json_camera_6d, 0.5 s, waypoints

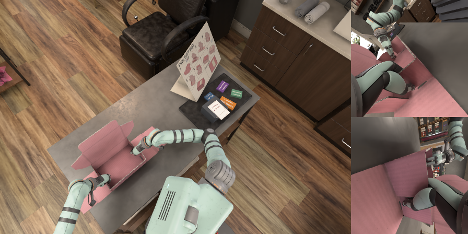R -230 182 1276, -42 5 91, -70 61 -36, 0, tips 13 35 104, 18 45 105, 7 45 105. L -359 343 1182, -6 44 90, -69 63 -36, 0, tips 9 -35 103, 17 -43 104, 1 -46 106. Base. Camera 1252, 4 -46 -89
{"right": {"position": [-0.230, 0.182, 1.276], "rotation": [0.573, 0.788, 0.225, -0.705, 0.614, -0.355], "gripper": 0.000, "thumb": [0.013, 0.035, 0.104], "index": [0.018, 0.045, 0.105], "middle": [0.007, 0.045, 0.105]}, "left": {"position": [-0.359, 0.343, 1.182], "rotation": [0.718, 0.643, -0.267, -0.694, 0.625, -0.357], "gripper": 0.000, "thumb": [0.009, -0.035, 0.103], "index": [0.017, -0.043, 0.104], "middle": [0.001, -0.046, 0.106]}, "base": [0.000, 0.000, 0.000]}

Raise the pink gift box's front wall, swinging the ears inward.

{"right": {"position": [-0.230, 0.179, 1.280], "rotation": [0.641, 0.766, 0.048, -0.707, 0.613, -0.354], "gripper": 0.000, "thumb": [0.018, 0.068, 0.084], "index": [0.015, 0.024, 0.093], "middle": [0.005, 0.034, 0.099]}, "left": {"position": [-0.362, 0.349, 1.188], "rotation": [0.702, 0.658, -0.273, -0.709, 0.610, -0.355], "gripper": 0.000, "thumb": [0.019, -0.067, 0.084], "index": [0.016, -0.024, 0.093], "middle": [0.004, -0.032, 0.098]}, "base": [0.000, 0.000, 0.000]}
